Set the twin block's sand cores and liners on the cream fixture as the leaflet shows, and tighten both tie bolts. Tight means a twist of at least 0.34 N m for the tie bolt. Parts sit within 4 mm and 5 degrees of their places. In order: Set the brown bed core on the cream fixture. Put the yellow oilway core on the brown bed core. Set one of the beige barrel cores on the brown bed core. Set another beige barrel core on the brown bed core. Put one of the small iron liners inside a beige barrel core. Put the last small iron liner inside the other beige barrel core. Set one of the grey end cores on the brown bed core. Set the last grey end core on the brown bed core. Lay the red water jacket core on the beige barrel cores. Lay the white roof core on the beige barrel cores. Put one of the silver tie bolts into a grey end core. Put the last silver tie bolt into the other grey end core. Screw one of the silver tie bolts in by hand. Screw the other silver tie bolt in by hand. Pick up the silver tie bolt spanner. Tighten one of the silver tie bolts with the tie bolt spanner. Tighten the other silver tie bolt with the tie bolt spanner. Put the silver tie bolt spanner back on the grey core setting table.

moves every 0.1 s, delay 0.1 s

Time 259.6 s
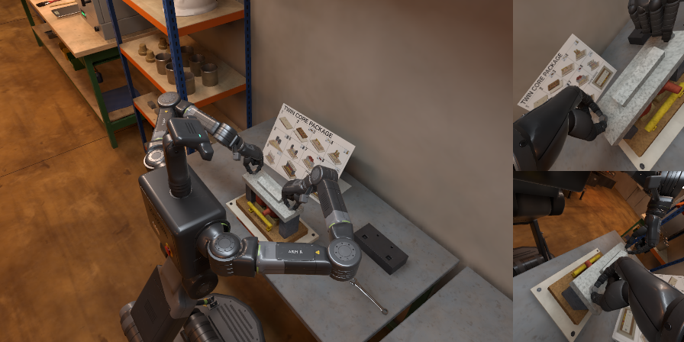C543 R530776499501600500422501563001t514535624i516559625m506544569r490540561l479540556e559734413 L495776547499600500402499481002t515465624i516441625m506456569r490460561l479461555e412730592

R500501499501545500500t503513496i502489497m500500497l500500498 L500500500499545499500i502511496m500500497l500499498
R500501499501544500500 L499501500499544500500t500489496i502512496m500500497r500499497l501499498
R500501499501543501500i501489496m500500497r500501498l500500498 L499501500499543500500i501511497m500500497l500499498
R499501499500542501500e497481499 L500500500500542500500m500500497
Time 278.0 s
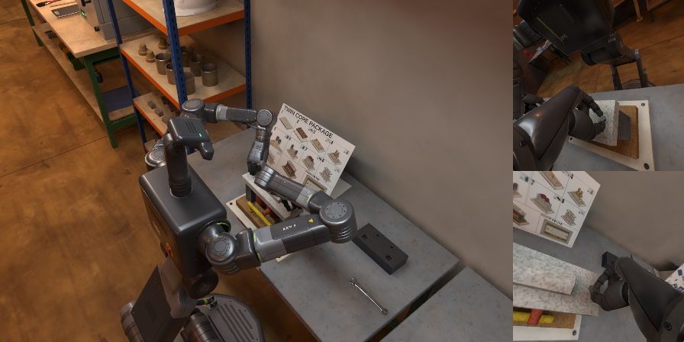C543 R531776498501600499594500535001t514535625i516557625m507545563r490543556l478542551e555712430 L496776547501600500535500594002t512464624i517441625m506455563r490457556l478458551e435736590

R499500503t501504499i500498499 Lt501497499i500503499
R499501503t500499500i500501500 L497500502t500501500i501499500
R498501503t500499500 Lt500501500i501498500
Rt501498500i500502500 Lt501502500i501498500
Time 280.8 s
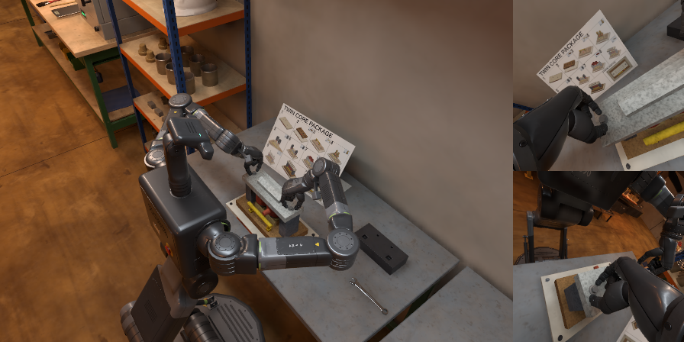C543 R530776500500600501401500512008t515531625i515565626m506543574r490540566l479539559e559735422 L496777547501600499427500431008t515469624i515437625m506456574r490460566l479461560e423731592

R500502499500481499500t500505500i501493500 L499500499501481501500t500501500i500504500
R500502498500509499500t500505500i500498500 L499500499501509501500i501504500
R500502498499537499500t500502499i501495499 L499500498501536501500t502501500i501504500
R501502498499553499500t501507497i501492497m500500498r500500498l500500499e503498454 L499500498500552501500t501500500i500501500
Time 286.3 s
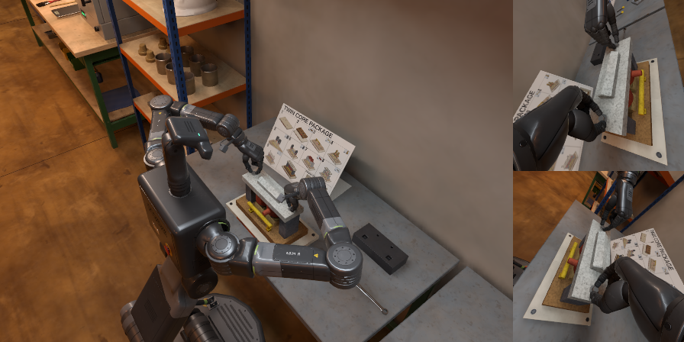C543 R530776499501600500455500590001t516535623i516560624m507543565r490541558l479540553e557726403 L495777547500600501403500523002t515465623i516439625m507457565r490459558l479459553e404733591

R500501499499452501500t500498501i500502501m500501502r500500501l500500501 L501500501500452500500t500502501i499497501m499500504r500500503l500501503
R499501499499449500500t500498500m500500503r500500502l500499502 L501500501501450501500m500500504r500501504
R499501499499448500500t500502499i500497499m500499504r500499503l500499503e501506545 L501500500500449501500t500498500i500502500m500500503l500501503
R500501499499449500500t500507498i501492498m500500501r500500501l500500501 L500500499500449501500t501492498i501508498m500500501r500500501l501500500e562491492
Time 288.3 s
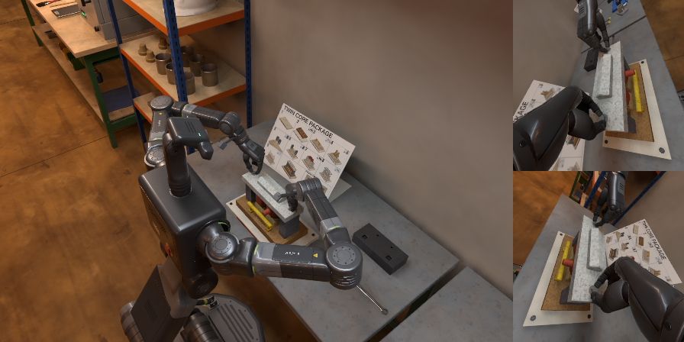C543 R530777499500600501475499597002t515535623i516558624m507545563r489543556l478542551e556723400 L495777547500600500410500544001t515463624i516440625m507455563r490458556l478458551e404734592

hold
R500501499500516500500 L500501499500515500500
R500501499500532500500 L500501499500531500500
R499501499500540501500e501496507 L500501499500540501500e520502503
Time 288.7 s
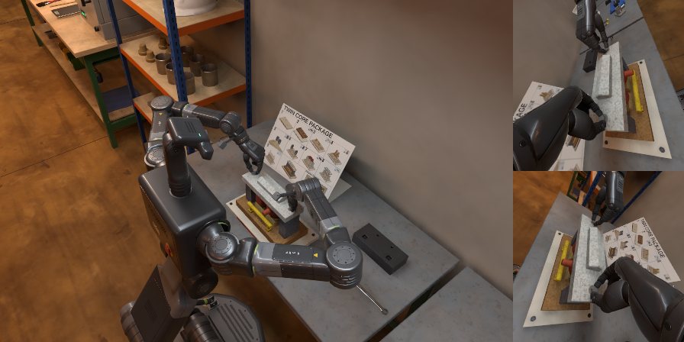C543 R531777499501600500483500599002t515535623i516558624m507545563r490543556l478542551e556722400 L495777547500600500414500550001t515464624i516440625m507455563r490457556l478458551e404734592

R499501500500543501500 L500501499500543501500
R499501500500545500500 L500501500500545500500
R499501500500548500500 L499501500500548500500
R499501501501550500500e501490548 L499501500500550500500e543502496
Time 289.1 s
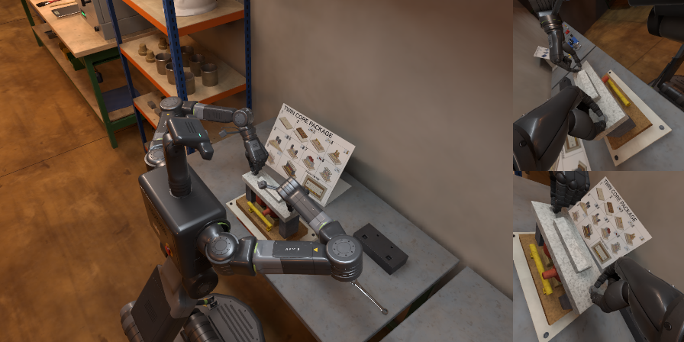C543 R530777499500600500541500591002t515535623i516558624m507545563r490543556l478542551e557720406 L496777547500600500456500590001t514464624i516441625m507455563r490457556l478458551e415736592

R499501501501552500500 L499501500500551501500
R499501501500547500500 L499500500501547501500
R499500501500530499500 L499500500501530501500
hold
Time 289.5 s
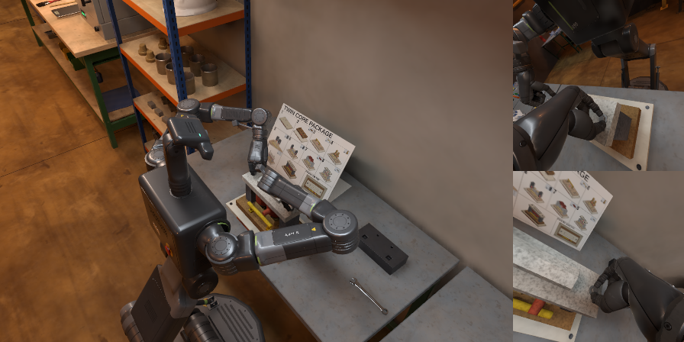C543 R530777499500600500590500544002t514535623i516558624m507545563r490543556l478542551e557717426 L496777547500600500524500597001t514464624i516441625m507455563r490457556l478458551e432737590

L498500500500502500500
Rt505511497i501494498
R499499500500500500500 L499499500
hold
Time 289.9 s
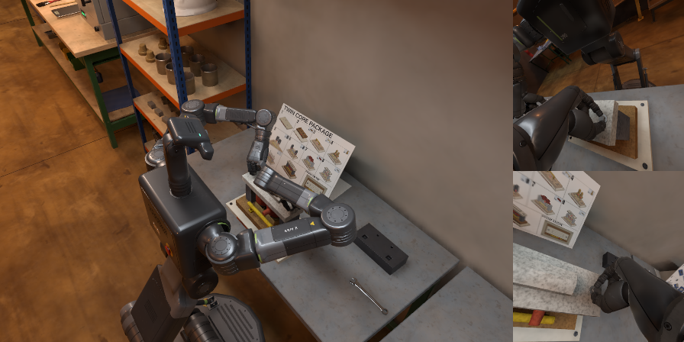C543 R530777499501600500594499535002t514535623i516558624m507545563r490543556l478542551e556717430 L496777547500600500534500594001t514464624i516441625m507455563r490457556l478458551e435737590

hold
Lt501489496i502511496
hold
Rt503506498i501496499 L499500500t500494498i500506498
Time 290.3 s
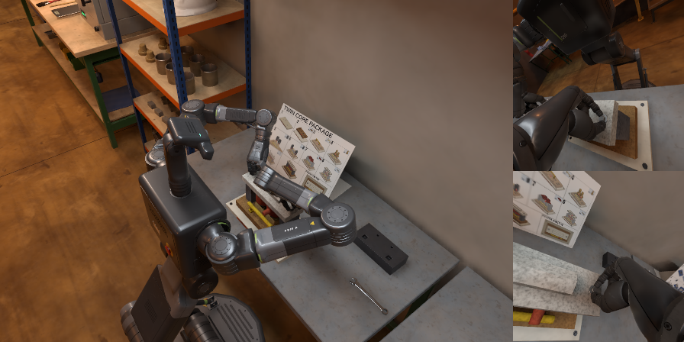C543 R530777499501600500594499535002t514535623i516558624m507545563r490543556l478542551e556717430 L496776547500600500534500594001t514464624i516441625m507455563r490457556l478458551e435737590

R500500501t500501500i500499500 Lt500499500i500501500
R500501501t500499500i500501500 L498501500t500501500i499499500
R500501501501501501500t500499500i499502500 Lt500502500i500498500
Rt501498500i500503500 Lt501502500i500498500
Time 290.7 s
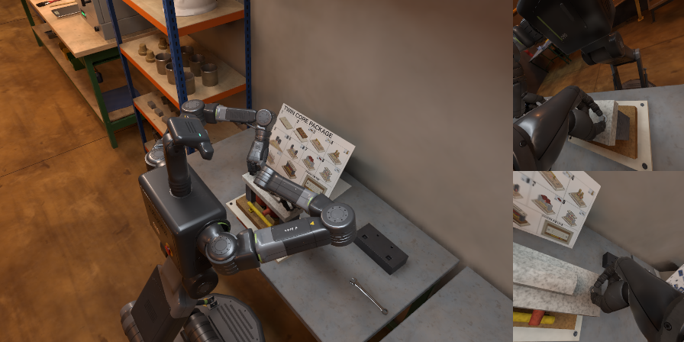C543 R530777499501600500594499535003t514534624i516559625m507545563r490543556l478542551e556717430 L495777547500600500534500594003t513465624i516440625m507455563r490457556l478458551e435737590

Ri500502500 Lt501503500i500497500
Ri500502500 Lt501503500i500497500
Lt501503500i500496500
R499500500500491500500 L500500499500491500500
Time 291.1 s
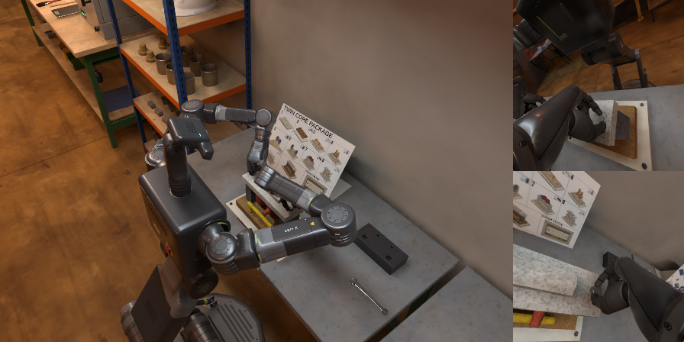C543 R531777499500600500594500535006t513532623i516561624m507545563r490543556l478542551e556717430 L495777547500600500534500594005t514467623i516438624m507455563r490457556l478458551e435737590

R499500500500472500500t502499500 L500500499500472500500t501503501i500497501
R499501499500457500500 L499500500500456500500t502505501i499496501m500501508r500502507l501502506
R499501498501449500500t502500500e502510444 L499500499500449500500t502501500i499498500m500501511r500503510l501503509e452496507
R499501498501449500500t500501500 L500500499500450499500t502495499i500504499m500501508r500502507l501502506
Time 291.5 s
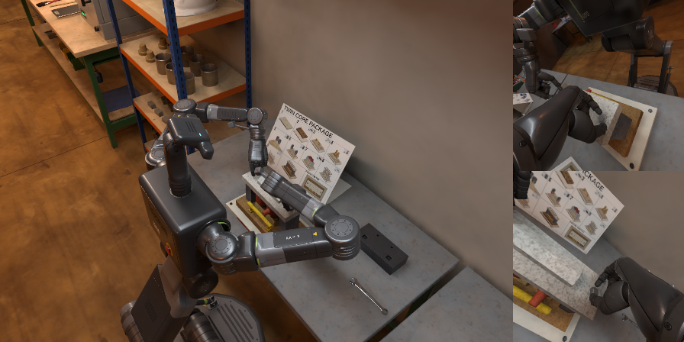C543 R530777500500600499571500571007t516531623i516562624m507545563r490543556l478542551e558719420 L495777547500600500491500600009t514470624i516435625m507456567r490459559l479460554e426737591

R500501498501452500500 L500500499500452499500t502488497i501509498m499500500r500499500l500499500
R500501498501455501500t498501500e495502471 L500500499500455499500t501489497i501509498m500500497r500500497l501500497
R500501499501457501500t497500500 L500500500499456499500t501492498m500500497r500500497l501500498
R500501500501458501500t497500500 L500500500499458499500m500500497r500500497l501499498
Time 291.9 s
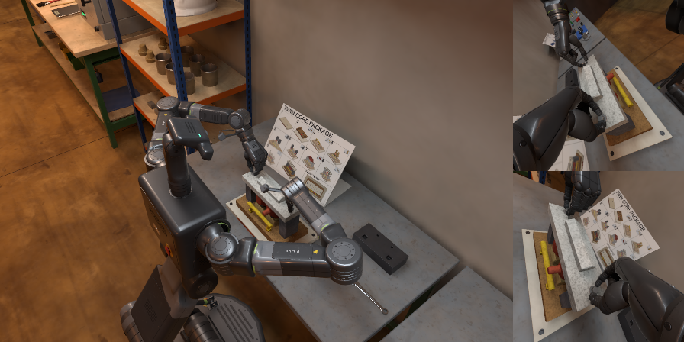C543 R530777499501600500511500599006t516532623i516562624m507545563r490543556l478542551e557721403 L495777547500600501431499572001t515464623i516440624m506456569r490459562l479460556e410735592

R500501500500459500500 L500500500500459500500t501495499i500503499m500500497l500500498
R500501500500459500500e505527508 L501500500500459500500t501498500i500501500m500500497r500499497l500500498e496498499
R500501500500458501500 L501500500500459500500t501499500i500499500m500500497l500500498
R500501499500456501500 L501500500500456500500t501500500i499498501m500499499r500499499l500499499
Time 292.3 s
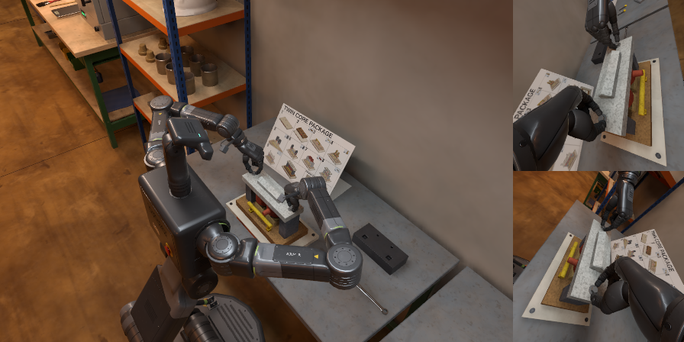C543 R530777499501600500454501589006t514532623i516562624m507545563r490543556l478542551e557726402 L495777547500600500402500521002t515464623i516439624m507456566r490459559l479460554e404733592

R500501499500453501500i500500501 L500500500500453500500t501501501i499497501m500500501r500500501l500499501
R499501499499450501500 L500500500500450500500t501503501i499496501m500500503r500500503l500500502
R499501499499449500500t501500501i500502501m499498511r500497510l501497508 L501500500500449500500t502501500i500499500m500501505r500501504l500501503
R499501499499448500500t501502501i500498501e499503546 L501501499500449501500t501496499i500504499
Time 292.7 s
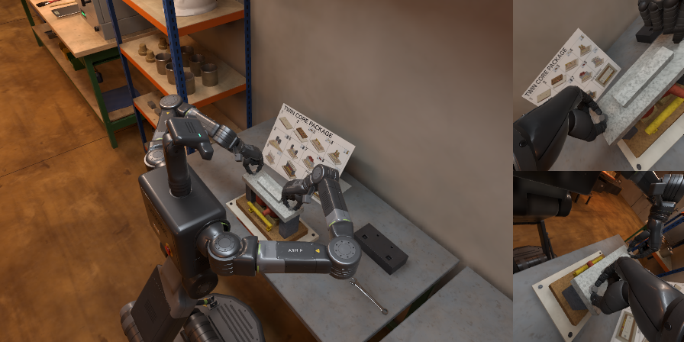C543 R530776500501600501408500540006t514532623i516561625m507545563r490543556l478542551e559734414 L495777547500600500411500455005t514466624i516436625m507456567r490459560l478460554e413733592

R500501499499451500500i500497501l501498507 L501501498501452501500t502490497i501509498m500499500r500500499l501500500e561491491
R500501498499469500500t500504500 L500500498501469501500t502489497i501510498m500500497r500500497l501499498
R500502498499491500500t500505500i500501500 L501500499501490501500t503489497i501508498
R500503497499518499500 L501500499501518501500t503489497m500500497r500499497l500499498
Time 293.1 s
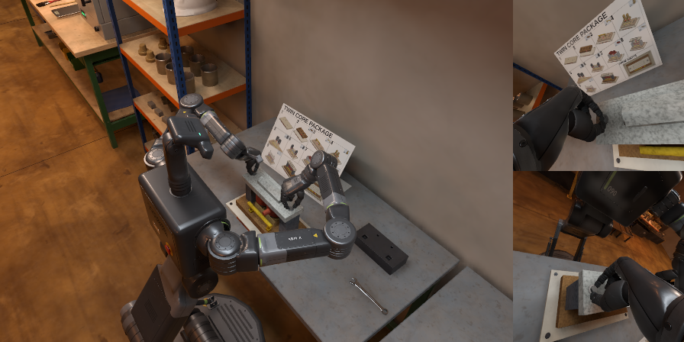C543 R530776500500600501401500487002t515535624i515561626m506543574r490540566l479539559e558734430 L495777547501600500446500416002t513465623i516441624m507456567r490459560l479460554e434730590

R500503497499539499500t501501500i501495499 L501500499501539501500m500500497l500499498
R500502498500549500500t502506498i501490498m500500499r500501499l500500499e503499453 L500501499500549501500t503488497r500499498
R500502498500551500500t505511496i502486496m500500497r500500497l500500497 L500501499500551500500m500499498r500499498l500499498e442506504
R501502498500552500500t506515495i502487496l501500497 L500500499500551500500
